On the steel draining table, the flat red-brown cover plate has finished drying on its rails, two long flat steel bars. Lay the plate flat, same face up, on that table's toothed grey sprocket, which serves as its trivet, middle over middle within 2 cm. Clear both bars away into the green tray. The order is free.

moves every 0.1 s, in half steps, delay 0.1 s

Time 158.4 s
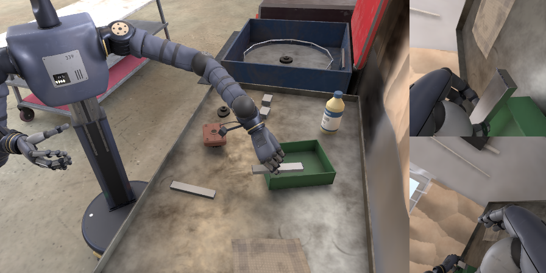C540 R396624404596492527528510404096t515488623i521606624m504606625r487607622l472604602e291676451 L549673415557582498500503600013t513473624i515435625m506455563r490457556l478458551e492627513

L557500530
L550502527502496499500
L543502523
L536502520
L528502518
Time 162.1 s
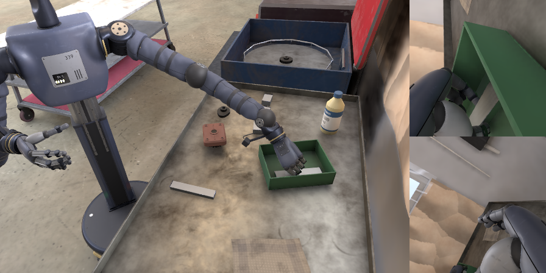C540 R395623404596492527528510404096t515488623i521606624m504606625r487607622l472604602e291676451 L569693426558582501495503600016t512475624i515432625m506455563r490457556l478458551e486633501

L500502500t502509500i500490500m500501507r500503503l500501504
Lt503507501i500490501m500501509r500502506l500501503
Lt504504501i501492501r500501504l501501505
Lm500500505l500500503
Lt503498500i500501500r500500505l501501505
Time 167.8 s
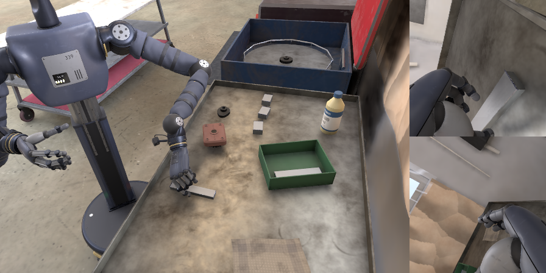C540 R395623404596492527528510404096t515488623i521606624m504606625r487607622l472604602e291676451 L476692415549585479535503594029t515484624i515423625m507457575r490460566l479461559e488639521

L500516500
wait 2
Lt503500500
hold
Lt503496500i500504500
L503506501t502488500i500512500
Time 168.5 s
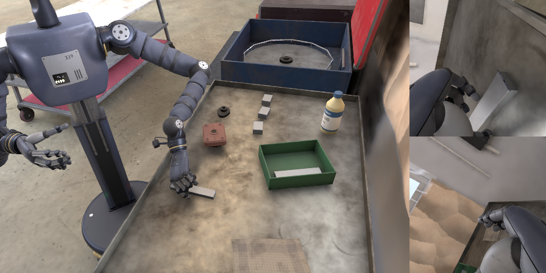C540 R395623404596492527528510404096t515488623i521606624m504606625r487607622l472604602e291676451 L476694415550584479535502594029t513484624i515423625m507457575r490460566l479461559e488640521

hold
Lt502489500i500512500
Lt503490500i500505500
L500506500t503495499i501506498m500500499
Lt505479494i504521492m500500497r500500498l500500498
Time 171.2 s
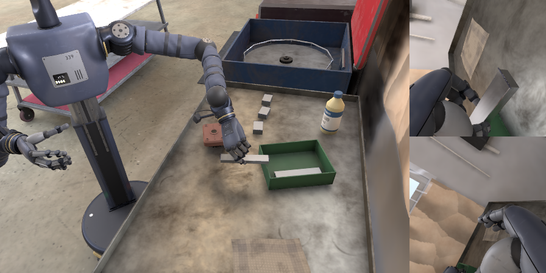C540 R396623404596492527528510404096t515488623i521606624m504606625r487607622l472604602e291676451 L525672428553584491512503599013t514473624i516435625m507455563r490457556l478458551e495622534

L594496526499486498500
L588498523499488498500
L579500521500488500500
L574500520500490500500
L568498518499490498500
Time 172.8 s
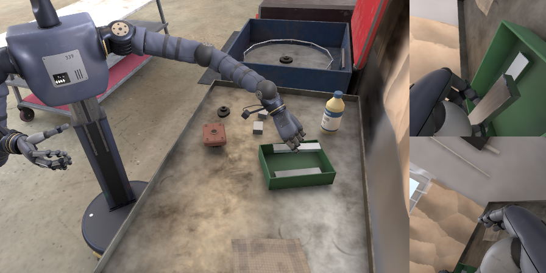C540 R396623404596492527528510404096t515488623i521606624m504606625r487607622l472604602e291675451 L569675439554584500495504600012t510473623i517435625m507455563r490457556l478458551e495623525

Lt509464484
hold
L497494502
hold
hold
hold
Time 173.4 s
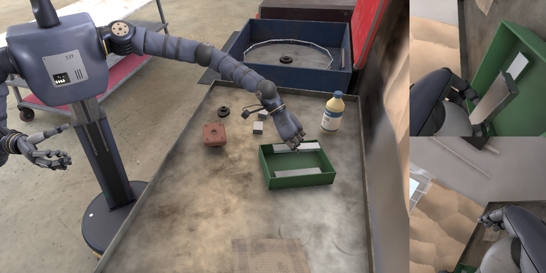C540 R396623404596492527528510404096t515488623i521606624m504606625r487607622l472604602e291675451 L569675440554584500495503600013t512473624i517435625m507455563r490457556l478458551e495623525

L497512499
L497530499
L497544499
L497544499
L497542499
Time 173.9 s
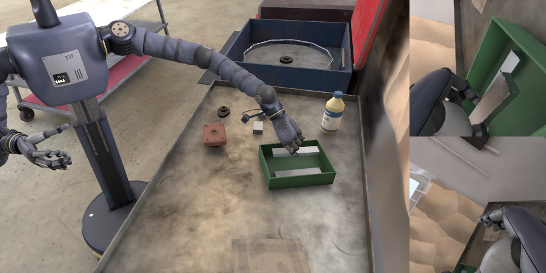C540 R396623404596492527528510404096t515488623i521606624m504606625r487607622l472604602e291675451 L569679440554584500495503600013t512473624i517435625m507455563r490457556l478458551e494625524

L497534499t508463484i506537481
L497530499
L498524501
L498518501
L498512501t503463484i507536482
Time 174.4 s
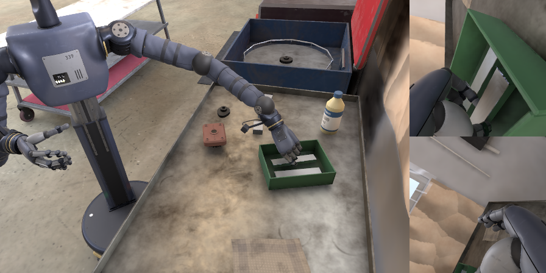C540 R396623404596492527528510404096t515488623i521606624m504606625r487607622l472604602e291675451 L569691439554584500495503600013t515474624i515435625m507455563r490457556l478458551e492630520

L497506499
hold
hold
hold
L501504502t502481494i503519493
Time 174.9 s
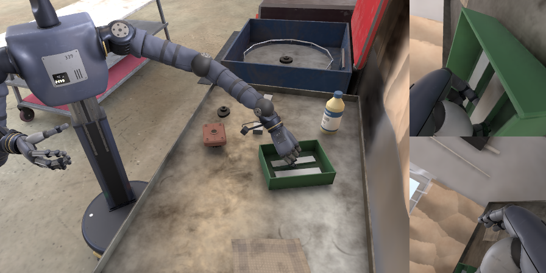C540 R395623404596492527528510404096t515488623i521606624m504606625r487607622l472604602e291675451 L569693439554584500495503600013t515473624i516435625m507455563r490457556l478458551e491631519

Lt501500500i500501500
Lt500502500i500499500
L500504500t500503500i500498500
Lt501504500i500497500
Lt501508500i500492500m500501503r500501502l500501501
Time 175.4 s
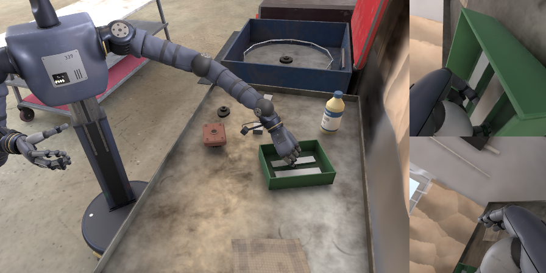C540 R395623404596492527528510404096t515488623i521606624m504606625r487607622l472604602e291675451 L569693439554584500495503600016t514475624i515433625m507455563r490457556l478458551e491631519

Lt502509501m500501507r500503503l501503503
Lt502508501m500502507r500502506l500501504
Lt503506501m499500506r500501504l500501503
Lm499500505l500499504
Lt504503501r500500502l501501504
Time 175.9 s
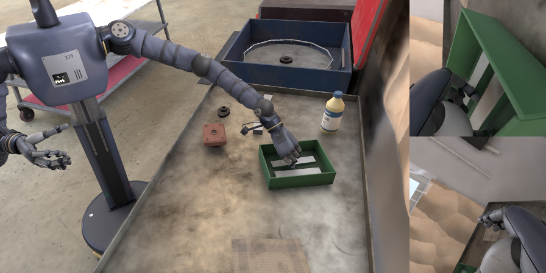C540 R395623404596492527528510404096t515488623i521606624m504606625r487607622l472604602e291675451 L569693439554584500495503600026t513482624i515425625m507457570r490459561l478460555e491631519

Ll501501504
Lm500500501r500500502
Lt504502500r500500502
Lt505502500r500500502
L501496502t505511500i499491500r500500502
L499478503t505513500
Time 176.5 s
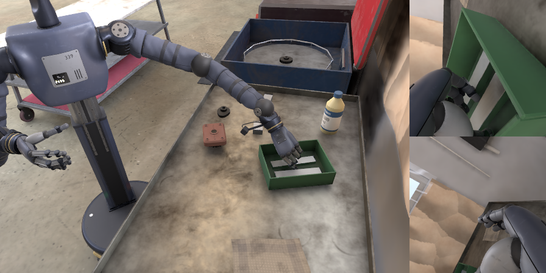C540 R395623404596492527528510404096t515488623i521606624m504606625r487607622l472604602e291675451 L569693439554584500495503600028t514483624i515424625m506457574r490460565l479461559e491631519

L501454502t504512499
L500432500t498502500i500495500
L498422501t497497500
L497418502t496495500i501500500e513460525
L490420504t498497500i500501500
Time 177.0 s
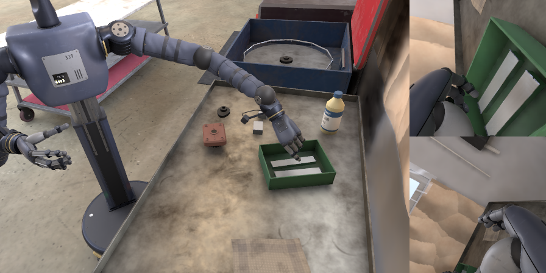C540 R395623404596492527528510404096t515488623i521606624m504606625r487607622l472604602e291675451 L568678440554584500495503600042t516493624i515415626m506457574r490460566l479461559e494625524

L483428511
L472442515
L464456522
L458470524
L458482524
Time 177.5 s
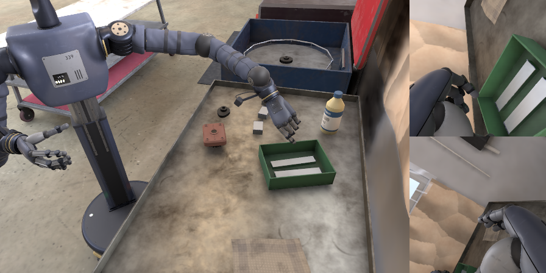C540 R396623404596492527528510404096t515488623i521606624m504606625r487607622l472604602e291676451 L563663443554584500495504600040t515491624i515416626m506457574r490460566l479461559e496617534

L462490522
L468492520
L475494513
hold
hold
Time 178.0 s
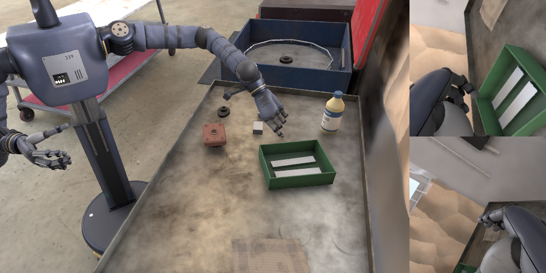C540 R396623404596492527528510404096t515488623i521606624m504606625r487607622l472604602e291676451 L554659448554584500495504600040t515491624i515416626m506457574r490460566l479461559e495612544

L500502500
hold
hold
hold
hold
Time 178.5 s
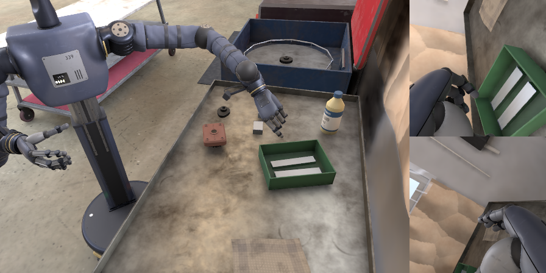C540 R396623404596492527528510404096t515488623i521606624m504606625r487607622l472604602e291676451 L553660448554584500495503600040t515491624i515416626m506457574r490460566l479461559e495612544

hold
hold
hold
hold
hold
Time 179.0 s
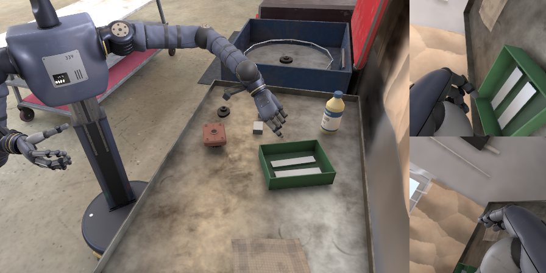C540 R396623404596492527528510404096t515488623i521606624m504606625r487607622l472604602e291676451 L553660448554584500495503600040t515491624i515416626m506457574r490460566l479461559e495612544

done
